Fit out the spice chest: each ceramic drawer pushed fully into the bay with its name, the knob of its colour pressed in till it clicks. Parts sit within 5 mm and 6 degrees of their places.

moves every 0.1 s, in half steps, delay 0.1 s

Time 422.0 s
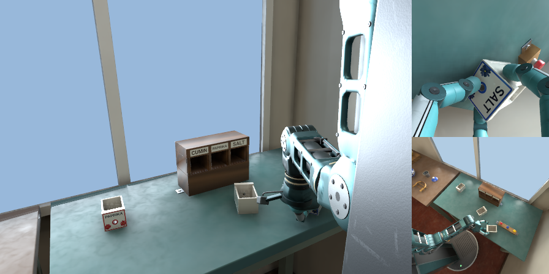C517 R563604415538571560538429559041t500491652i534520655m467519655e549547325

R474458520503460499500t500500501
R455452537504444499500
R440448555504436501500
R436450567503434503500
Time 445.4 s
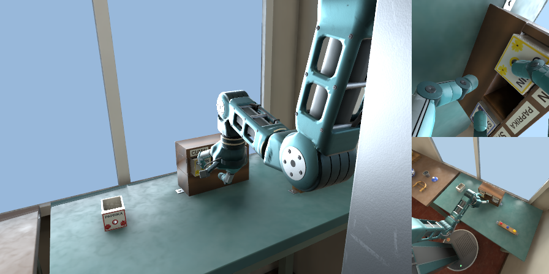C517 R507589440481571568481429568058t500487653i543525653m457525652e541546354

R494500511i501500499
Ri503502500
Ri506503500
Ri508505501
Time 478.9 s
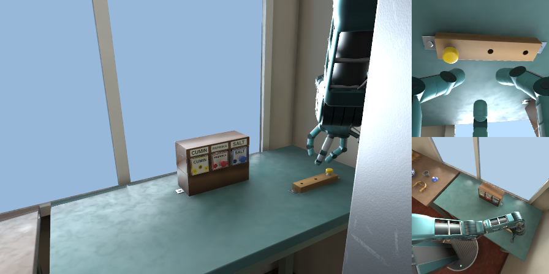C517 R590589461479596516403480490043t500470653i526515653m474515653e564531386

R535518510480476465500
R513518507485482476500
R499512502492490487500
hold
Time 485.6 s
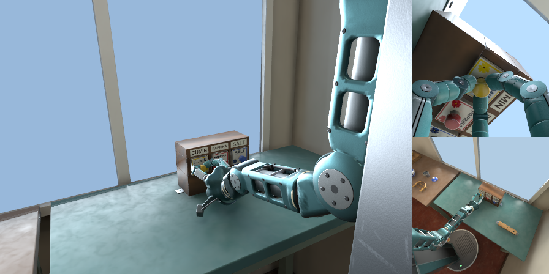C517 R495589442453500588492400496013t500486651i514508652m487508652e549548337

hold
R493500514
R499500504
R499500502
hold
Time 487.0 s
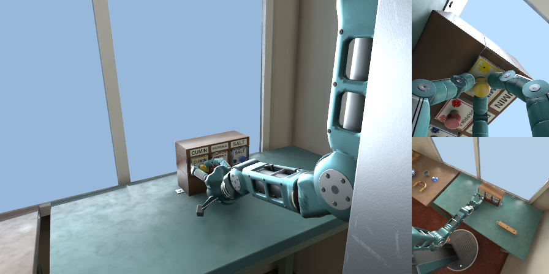C517 R495588442453500588492400496020t500482652i516509652m484509652e549548336

R514494460494506498500t500483501i514508500m485508500
R506486458489510496500t500481501i516509500m484509500
R500474445483518494500t500482501i516509501m483510501
R496466433481524493500t500482500i516509500m483510500
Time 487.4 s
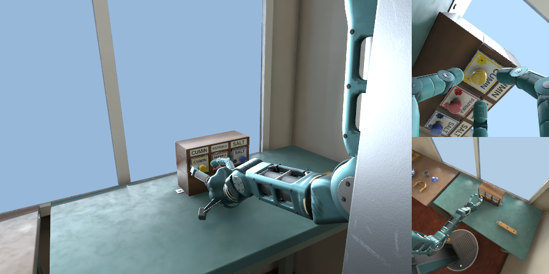C517 R498587435457505590490400501051t500465652i529517652m471517652e553547329

R497468437486524493500t500482500i517510500m483510500
R500476453491518495500t500481500i517510500m483510500
R500488477494510498500t500481500i517510500m484510500
R500496494t500481500i516509500m484509500
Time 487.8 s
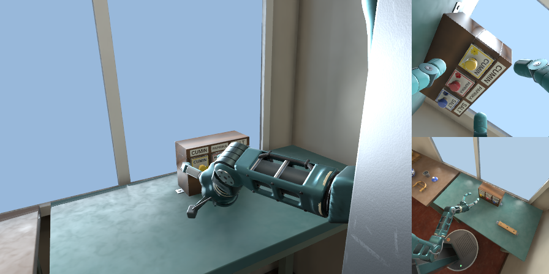C517 R498581422472517594487402513096t500443653i548528653m452528653e560546327

Rt500481500i516509500m484509500
Rt500485500i515509500m485509500
hold
hold
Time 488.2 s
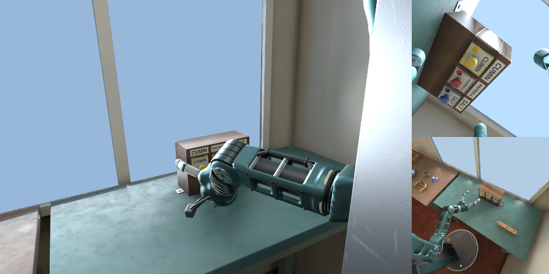C517 R498581422473518595487402515143t500419653i569540653m431540653e561546327

hold
hold
hold
hold
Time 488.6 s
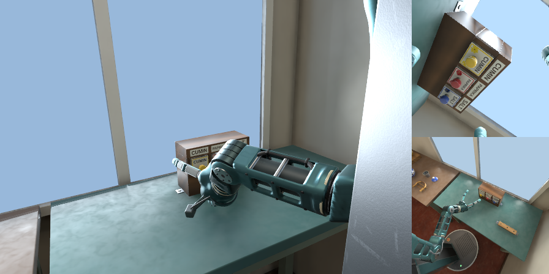C517 R498581421473518595487402515148t500416653i574542653m427542653e561546327

hold
hold
hold
hold
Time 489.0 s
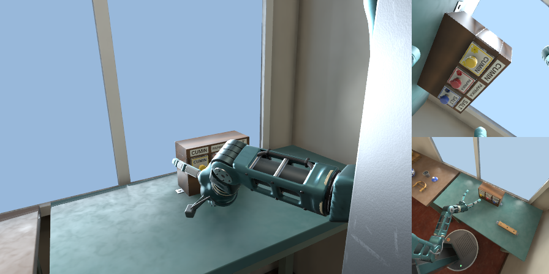C517 R498581421473518595487402515148t500416653i574542653m427542653e561546327

hold
hold
hold
hold
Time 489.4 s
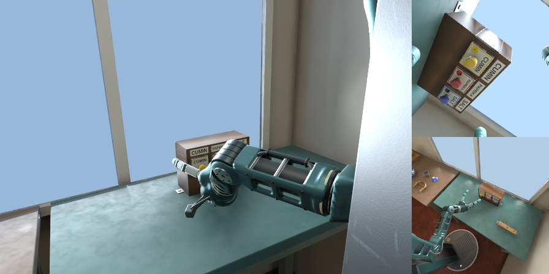C517 R498581421473518595487402515148t500416653i574542653m427542653e561546327

done
